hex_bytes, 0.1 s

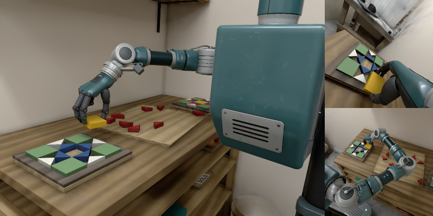R -203 235 724, -10 99 -1, -65 -7 -76, 57, tips 15 9 125, 23 81 126, 6 81 125, -10 41 61, -21 40 56. Base. Camera 330, 1 26 97, 100 -5 0

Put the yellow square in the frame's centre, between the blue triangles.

8869218377DB8087BC90A800800800800800800800800800800800800800800800800800800
